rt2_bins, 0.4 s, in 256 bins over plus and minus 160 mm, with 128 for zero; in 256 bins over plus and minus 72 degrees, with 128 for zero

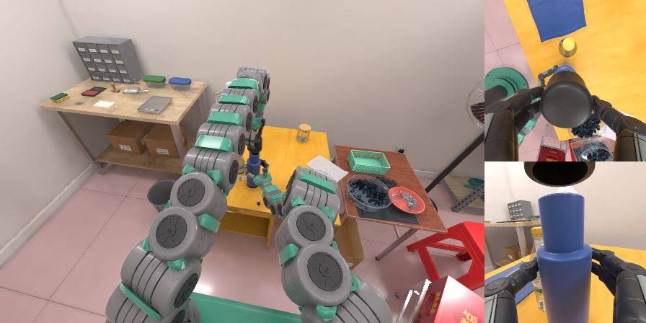R 795 84 170, 87 50 0, 50 -87 0, 65, tips 0 -42 145, 12 40 146, -12 40 147. L 800 87 329, 0 0 -100, 94 -34 0, 64, tips 0 43 145, 12 -39 146, -12 -38 146. Camera 31 14 942, 70 13 -70, 17 -98 0

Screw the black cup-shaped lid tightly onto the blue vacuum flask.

0 128 128 128 128 128 128 153 128 128 128 128 128 128 128 128 128 126 128 105 128 128 128 155 128 128 128 128 128 128 128 128 128
